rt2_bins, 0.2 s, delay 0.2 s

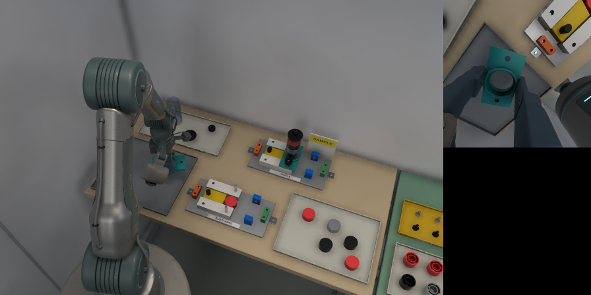R 421 186 87, -6 -4 -100, -79 -61 7, 57. Base. Camera -148 -421 1261, 50 35 -79, 55 -84 -2

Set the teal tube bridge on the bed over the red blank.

0 130 108 131 128 128 67 122 128 128 128
